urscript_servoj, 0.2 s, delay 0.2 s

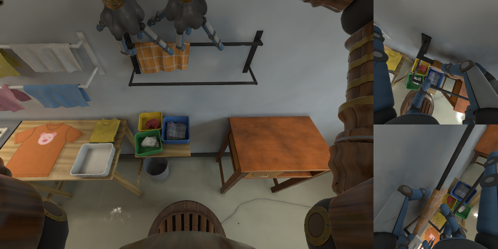R joints 27 109 -76 104 82 -92 -83, 723 4 585, 50 1 -87, -82 33 -47, 44, tips 0 -32 179, 144 0 160, 0 32 179, -146 0 158. L joints 53 108 -72 116 -94 86 48, 705 198 576, 50 1 -86, 82 -33 47, 44, tips 0 32 178, 146 0 157, 0 -32 179, -146 0 158. Torso joints 406. Base. Head 0 54. Camera 111 1 860, 58 0 -82, 0 -100 0
servoj([0.4711, 1.9023, -1.3274, 1.8140, 1.4358, -1.6043, -1.4431]) # right
rq_move(198) # right
set_thumb([0.000, -0.032, 0.179]) # right
set_index([0.144, 0.000, 0.160]) # right
set_middle([0.000, 0.032, 0.179]) # right
set_ring([-0.146, 0.000, 0.158]) # right
servoj([0.9287, 1.8784, -1.2538, 2.0266, -1.6438, 1.5012, 0.8295]) # left
rq_move(197) # left
set_thumb([0.000, 0.032, 0.178]) # left
set_index([0.146, 0.000, 0.157]) # left
set_middle([0.000, -0.032, 0.179]) # left
set_ring([-0.146, 0.000, 0.158]) # left
set_torso([0.406])
set_base([0.000, 0.000, 0.0000])
set_head([-0.0017, 0.9512])

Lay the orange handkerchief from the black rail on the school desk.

servoj([0.4683, 1.8891, -1.3411, 1.8105, 1.4188, -1.5944, -1.4458]) # right
set_index([0.146, 0.000, 0.158]) # right
servoj([0.9231, 1.8687, -1.2718, 2.0234, -1.6615, 1.4911, 0.8290]) # left
set_thumb([0.000, 0.032, 0.179]) # left
